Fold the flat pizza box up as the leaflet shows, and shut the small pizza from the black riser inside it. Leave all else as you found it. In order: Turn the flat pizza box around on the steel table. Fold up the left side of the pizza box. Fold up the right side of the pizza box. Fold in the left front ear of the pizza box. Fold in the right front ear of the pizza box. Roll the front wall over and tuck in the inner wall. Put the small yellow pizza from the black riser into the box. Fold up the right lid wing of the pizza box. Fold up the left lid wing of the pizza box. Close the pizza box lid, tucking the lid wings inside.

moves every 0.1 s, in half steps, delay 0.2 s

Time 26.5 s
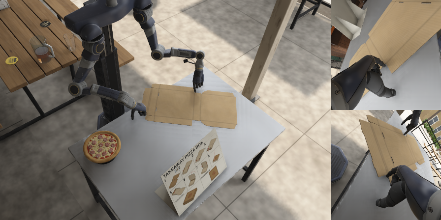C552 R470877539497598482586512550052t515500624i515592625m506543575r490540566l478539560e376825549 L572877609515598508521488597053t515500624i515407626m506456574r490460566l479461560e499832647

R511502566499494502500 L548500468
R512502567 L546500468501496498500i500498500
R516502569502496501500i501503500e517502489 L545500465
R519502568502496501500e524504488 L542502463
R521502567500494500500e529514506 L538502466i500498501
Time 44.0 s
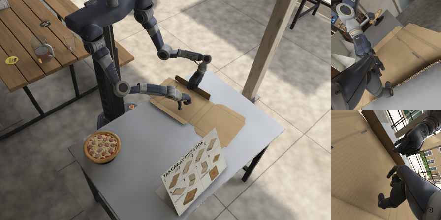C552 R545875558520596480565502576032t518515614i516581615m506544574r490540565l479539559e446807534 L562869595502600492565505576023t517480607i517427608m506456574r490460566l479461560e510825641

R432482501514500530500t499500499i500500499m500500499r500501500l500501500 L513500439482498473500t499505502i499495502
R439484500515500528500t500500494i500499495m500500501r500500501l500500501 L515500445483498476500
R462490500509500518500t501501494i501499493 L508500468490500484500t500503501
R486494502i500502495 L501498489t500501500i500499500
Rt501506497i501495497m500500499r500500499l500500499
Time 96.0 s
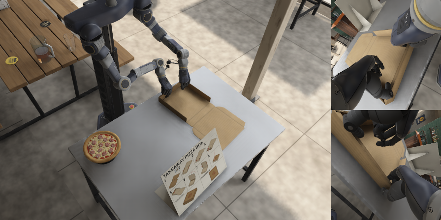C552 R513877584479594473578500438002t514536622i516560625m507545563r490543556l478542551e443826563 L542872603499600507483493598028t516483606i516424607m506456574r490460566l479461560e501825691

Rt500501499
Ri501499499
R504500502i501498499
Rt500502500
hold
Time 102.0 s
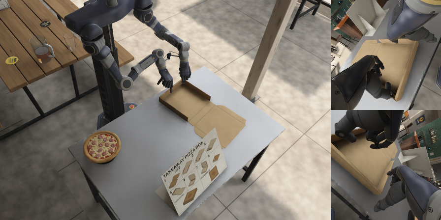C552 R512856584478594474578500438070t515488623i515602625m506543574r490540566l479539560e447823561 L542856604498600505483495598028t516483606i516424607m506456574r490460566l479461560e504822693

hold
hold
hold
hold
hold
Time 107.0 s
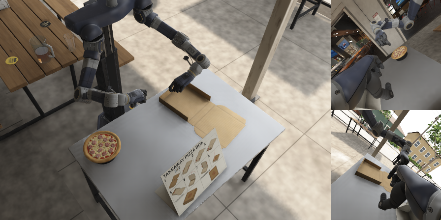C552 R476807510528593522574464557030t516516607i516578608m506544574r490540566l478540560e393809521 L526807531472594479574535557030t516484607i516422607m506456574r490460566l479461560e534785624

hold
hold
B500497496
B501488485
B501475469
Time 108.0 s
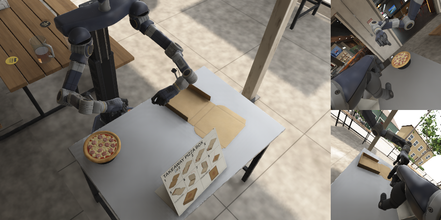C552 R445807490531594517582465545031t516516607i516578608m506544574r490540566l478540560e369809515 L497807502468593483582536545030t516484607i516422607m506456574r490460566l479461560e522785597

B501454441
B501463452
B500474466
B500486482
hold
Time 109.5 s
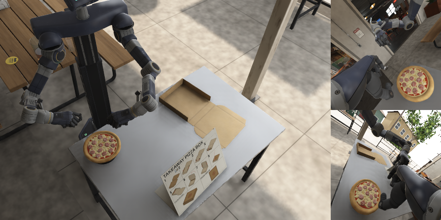C552 R392807469534593509590464524031t516516607i516578608m506544574r490540566l478540560e320809511 L446807468466593491590536524030t516484607i516422607m506456574r490460566l479461560e489785551

R497514501e501512498 L496512503e497512496
R498528504e501528498 L498526504e497526496
R501538503e503540499 L501540503e497538496
R503546504e503544499 L503548504e496542498
R503550504e504546502 L503550504e496544498
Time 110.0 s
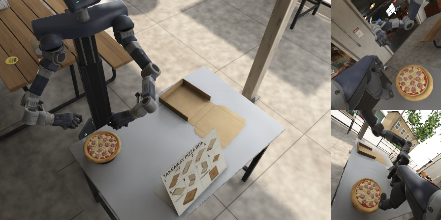C552 R392812469534593509590464524031t516516607i516578608m506544574r490540566l478540560e320812511 L446812469466593491590536524030t516484607i516422607m506456574r490460566l479461560e489788551

R501544503e502542501 L500544504e496542498
R500538504e501538498 L500538504e496538498
R500534504e500536496 L500534504e497536496
R501538503e502538496 L500538504e497538496
R501538503e502538496 L500540504e497538496
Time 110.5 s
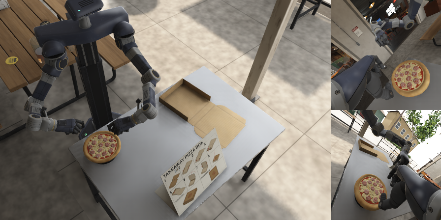C552 R392825469534593509590464524031t516516607i516578608m506544574r490540566l478540560e321824512 L446824469465593491590536524030t516484607i516422607m506456574r490460566l479461560e489800551

R501538503e501540498 L501540503e497538496
R501540503e501540498 L501540503e497538496
R501538503e502540496 L500538504e497538496
R501534503e502538496 L500534504e499536497
R501526503e499534493 L501526503e500532496
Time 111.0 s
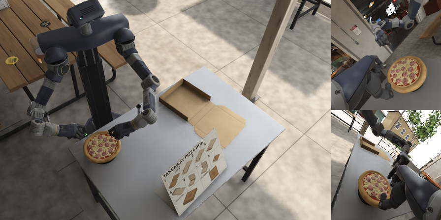C552 R392836469534593509590464524031t516516607i516578608m506544574r490540566l478540560e321835512 L446836468466593491590536524030t516484607i516422607m506456574r490460566l479461560e489811551

R500514504e499520493 L501514503e498520495
hold
hold
R501500503
hold
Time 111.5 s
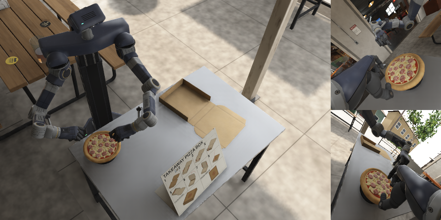C552 R392840469534593509590464524031t516516607i516578608m506544574r490540566l478540560e320842511 L446840468465593491590536524030t516484607i516422607m506456574r490460566l479461560e489818551

hold
R503532506501500498500 L501532507499500502500
R505558512500500496500 L502560510498500504500
R505544512 L503546508
R502514505 L502514505
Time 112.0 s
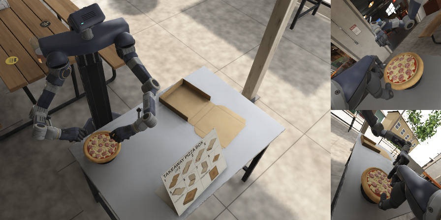C552 R392845469535593510590463524031t516516607i516578608m506544574r490540566l478540560e321844512 L446845469465593491590536524030t516484607i516422607m506456574r490460566l479461560e489820551

hold
hold
R501498503
hold
hold
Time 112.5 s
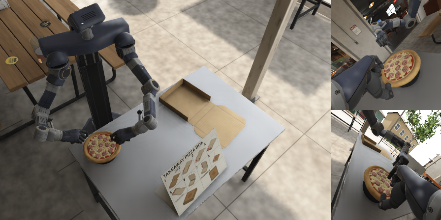C552 R393849470536593510590463524031t516516607i516578608m506544574r490540566l478540560e322847515 L446849470464593490590537524030t516484607i516422607m506456574r490460566l479461560e489824553

R503496504
hold
R501498503
hold
hold
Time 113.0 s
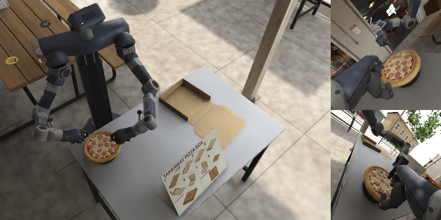C552 R393849470536593510590463524031t516516607i516578608m506544574r490540566l478540560e322847515 L446849469464593491590537524030t516484607i516422607m506456574r490460566l479461560e489824553

R505534503503500490500 L496534503497500510500
R510568503505500482500 L494568503495500518500
R510568503506500485500e514530530 L494570503496500516500
R505550503503500490500 L494550503496500512500
R505542503502500492500 L494542503495500509500
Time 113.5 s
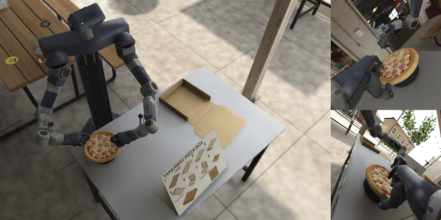C552 R395858470544589512586455523031t516516607i516578608m506544574r490540566l478540560e324852519 L445858469457589489586545523030t516484607i516422607m506456574r490460566l479461560e487828553

R507538504501500494500 L491538504496500507500
R518522505500500496500 L485522503
R527506505 L475506501
R529498504 L470498500e496500498
R529496504 L471496503
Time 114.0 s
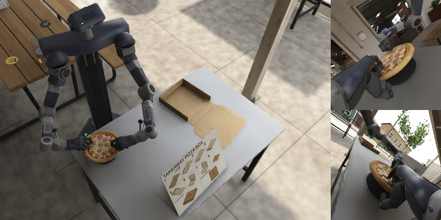C552 R398867470549586513583449522031t516516607i516578608m506544574r490540566l478540560e327856524 L442868469451586487583551522030t516484607i516422607m506456574r490460566l479461560e483833554

R519486503499500502500 L483486502501498498500
R507472504498500504500 L494472503502500496500
R502458505498500504500 L498458504
R500450504 L498450504
R501448503499500502500e489480478 L501448503
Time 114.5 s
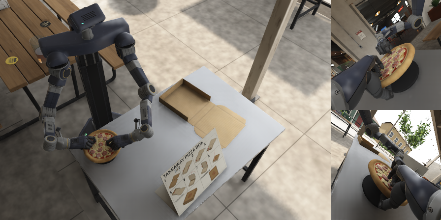C552 R403864471548587513584451522031t516515607i516578608m506544574r490540566l478540560e328855521 L437864469453587488584549523030t516484607i516422607m506456574r490460566l479461560e483834554

R501452503 L501452503501500498500
R501470503 L500468504
Lt499500500
R501496503
L501498503
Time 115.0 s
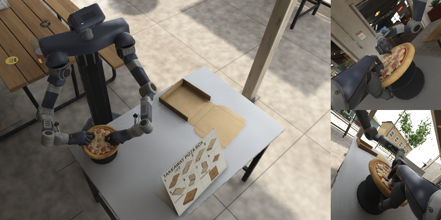C552 R403853471547587513584451523031t516515607i516579608m506544574r490540566l478540560e326852517 L437854469453588488585548523030t516485607i516422607m506456574r490460566l479461560e485830554

hold
Rt500501500
hold
Rt500501499 Lt500499499 B500501501
B500503502
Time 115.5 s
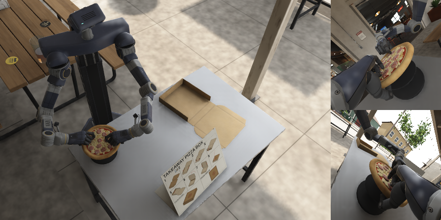C552 R403853471547587513584451523031t516515607i516579608m506544574r490540566l478540560e326852517 L437854469453588488585548523031t515485607i516422607m506456574r490460566l479461560e485830554

B500505502
Rt499501499 B500506503
B500507504
B500508505
Lt501499500 B500509506
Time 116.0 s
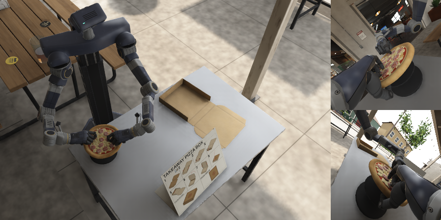C552 R406853472547587513584451523030t516516607i516579608m506544574r490540566l478540560e329852518 L440854470453588488584548523030t515484607i516422607m506456574r490460566l479461560e487830555

B500509506
B499510506
B499510506
Rt500499500 Lt500500499 B500510506
B500510506
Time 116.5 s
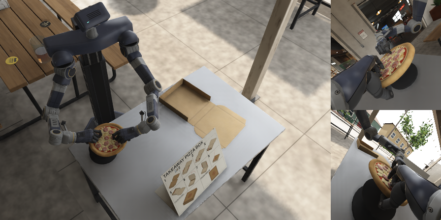C552 R413853475547587514584451525030t516516607i516579608m506544574r490540566l478540560e335852519 L447854474454588487584548525030t516484607i516422607m506456574r490460566l479461560e492830560

B500510506
B500509505
Lt499500500 B500508505
B500506504
B500505503
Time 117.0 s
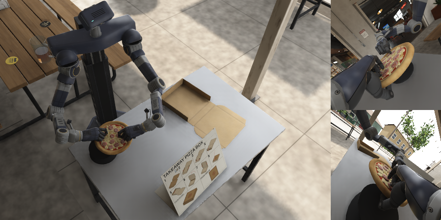C552 R421853478546587515583451527031t516515607i516579608m506544574r490540566l478540560e341852520 L455854478454587486583548527030t517484607i516422607m506456574r490460566l479461560e498830564

B500504502
B500503502
hold
Rt500501500
B500502501
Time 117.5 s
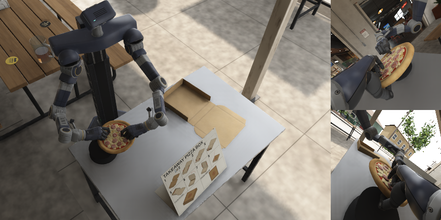C552 R424853479546587516583451528031t516515607i516579608m506544574r490540566l478540560e345852521 L458854480454587485583548528030t516484607i516422607m506456574r490460566l479461560e501830567

Lt499500499 B500504502
B499505503
Rt499501499 B499506504
B500508505
B500509505
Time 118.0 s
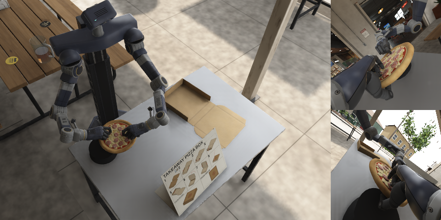C552 R426853480546587516583451528031t516515608i516579608m506544574r490540566l478540560e346852521 L460854481454588485583548529030t515484607i516422607m506456574r490460566l479461560e502830568

B500509506
Rt500500499 Lt501500499 B500510506
B500510506
B500510506
Lt500501500 B500510506
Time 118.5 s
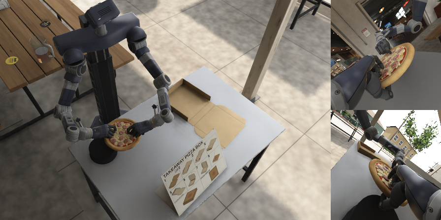C552 R433853483546587517582451530030t515516607i516579608m506544574r490540566l478540560e352852523 L467854485454588484582548530030t516484607i516422607m506456574r490460566l479461560e507830573

B499510506
B499509506
B500508505
B500507504
B500505503
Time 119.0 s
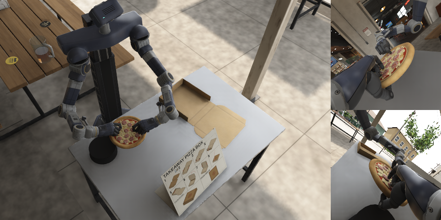C552 R440853487545587518581451532030t516516607i516579608m506544574r490540566l478540560e359852525 L474854489455587483581548532031t516485607i516422607m506456574r490460566l479461560e512830578

Lt500499499 B500504503
Rt501499500 B500503502
hold
hold
B500502501
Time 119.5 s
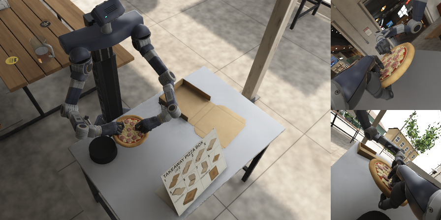C552 R444853489545587518581451533031t516515607i516579608m506544574r490540566l478540560e362852526 L478854491455587482581548533030t516484607i516422607m506456574r490460566l479461560e515830581

B500504502
B500505503
Rt499501500 B500506504
B500507505
Rt499501499 B500508505
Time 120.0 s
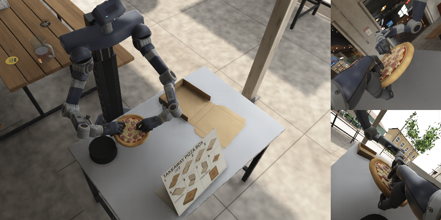C552 R446853490545587519581451533031t517515607i516579608m506544574r490540566l478540560e364852526 L480854493455588482581548534030t516484607i516422607m506456574r490460566l479461560e516830582

Lt499500500 B500509505
B500510506
B499510506
B499510506
B500510506
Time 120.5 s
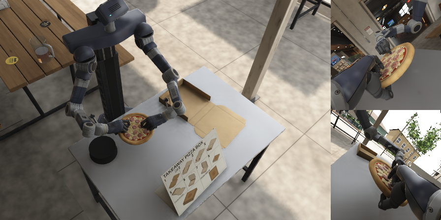C552 R452853493545587520580451535030t516516607i516579608m506544574r490540566l478540560e369852528 L486854497456588481580548535030t515484607i516422607m506456574r490460566l479461560e521830587

B500510506
B500509506
Lt500500499 B500509505
B500508504
B500506504
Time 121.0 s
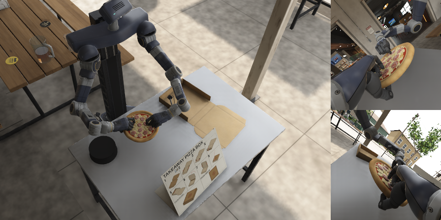C552 R460853497544587521579451537030t516516607i516579608m506544574r490540566l478540560e376852530 L493854502456587480579548537030t515485607i516422607m506456574r490460566l479461560e526830593

B500505503
Lt501500499 B500504502
hold
Rt499499500
B500501501
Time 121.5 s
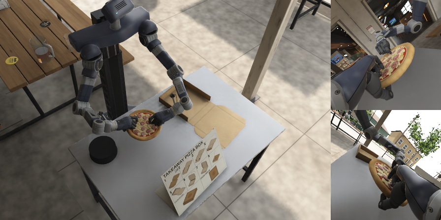C552 R463853500544587521579451538030t516516607i516579608m506544574r490540566l478540560e379852531 L497854504456587479579548538030t516484607i516422607m506456574r490460566l479461560e529830596

B500503502
B500504503
Rt500501499 B499505503
B499507504
Lt499501500 B500508505
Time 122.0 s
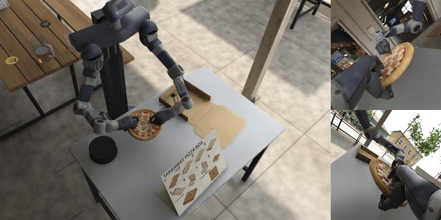C552 R465853501544587521579451538032t515515607i516579608m506544574r490540566l478540560e381852532 L499854505456588479579548538030t516484607i516422607m506456574r490460566l479461560e530830597

B500509505
Rt501500500 B500509506
B500510506
B500510506
B500510506
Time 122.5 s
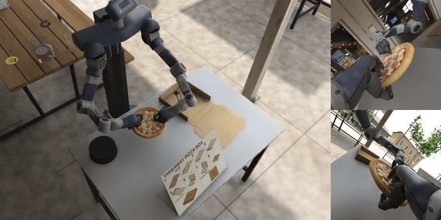C552 R471853504543587522578451540031t516515607i516579608m506544574r490540566l478540560e386852534 L505854510457588478578548540031t516485607i516422607m506456574r490460566l479461560e533830602

Lt500499499 B500510506
B499510506
Rt499501499 B499509505
B500508505
R498498504 B500507504
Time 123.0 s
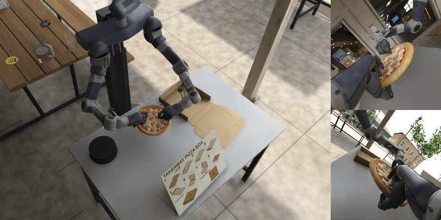C552 R478853509543587523577451542031t516515607i516579608m506544574r490540566l478540560e392852536 L511854515457588477577548542030t516484607i516422607m506456574r490460566l479461560e538830608

B500505504
B500504503
hold
B500501500
B500501501
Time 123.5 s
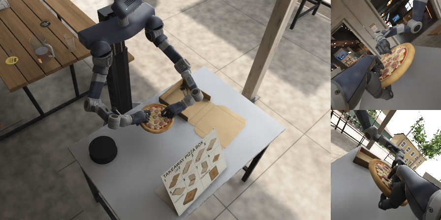C552 R482853512542587524576451543030t516516607i516579608m506544574r490540566l478540560e396852538 L515854518457587477576548543030t516484607i516422607m506456574r490460566l479461560e541830612

B500502501
Rt500499500 B500504502
B500505503
B500506504
B500507504
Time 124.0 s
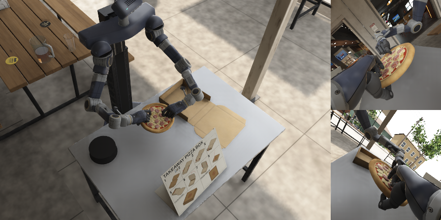C552 R483854513542587524576451543031t516515607i516579608m506544574r490540566l478540560e397852539 L517854519458588477576548543030t516484607i516422607m506456574r490460566l479461560e542830613

B500509505
Lt500501500 B500509506
Rt500501499 B499510506
B499510506
B500510506
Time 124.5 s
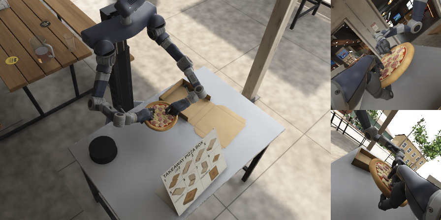C552 R489853517542587525575451544031t516515607i516579608m506544574r490540566l478540560e402852541 L522854524458588476575548545030t516485607i516422607m506456574r490460566l479461560e546830618

B500510506
B500510506
Lt500499499 B500509506
B500508505
B500507504
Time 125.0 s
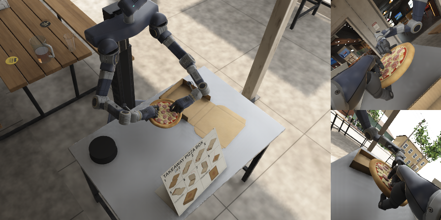C552 R496853522541587526574451546030t516516607i516579608m506544574r490540566l478540560e408852544 L529854530459588475574548546031t516485607i516422607m506456574r490460566l479461560e550830624

B500506503
B500504503
B500503502
hold
Rt500499500i500499499
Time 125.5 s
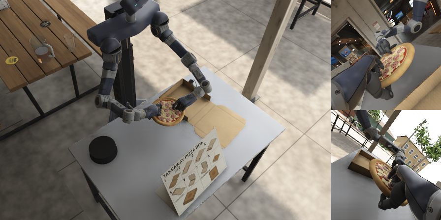C552 R500853525541587526574451547030t516516607i516579608m506544574r490540566l478540560e412852546 L533854533459587474574548547030t516484607i516422607m506456574r490460566l479461560e553830628

B500502501
B500504503
B499506504
Ri500501501 B499508505
B500509505
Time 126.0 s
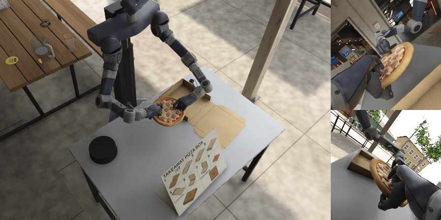C552 R501854526541587527573451547031t516515607i516578607m506544574r490540566l478540560e414852547 L534854535459588474573548548030t516484607i516422607m506456574r490460566l479461560e554830630

Rt500501499 B500509506
B500510506
B500510506
Lt500501500 B500509505
Rt499500500 B500508505
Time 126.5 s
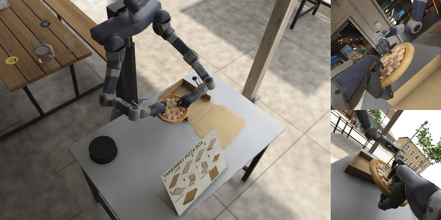C552 R507854531540587528572451549031t516516607i516579608m506544574r490540566l478540560e419852549 L540854540460588473572548549030t516484607i516422607m506456574r490460566l479461560e557830636

B500507504
B500505503
B500503502
hold
Lt500499499
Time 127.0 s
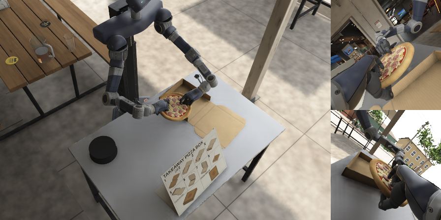C552 R512853535540587528571451550031t515515607i516579608m506544574r490540566l478540560e424852552 L544854545460587472571548550031t516485607i516422607m506456574r490460566l479461560e560830640

hold
Rt500501499
hold
hold
R508498524500502500500 L511498517500502500500
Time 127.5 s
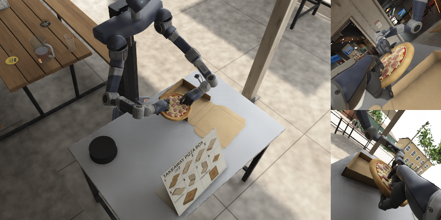C552 R512853535540587528571451550031t515515607i516579608m506544574r490540566l478540560e424852552 L544854545460588473571548551030t516484607i516422607m506456574r490460566l479461560e560830641

R518500548500504500500 L524498533498504499500
R523500564497506501500t501500500 L532498543498504499500
R527498570497506501500i500499500 L536498548500506500500
R530500576500506500500 L537500551500506500500
R531504579500506500500e506522532 L539502552500506500500
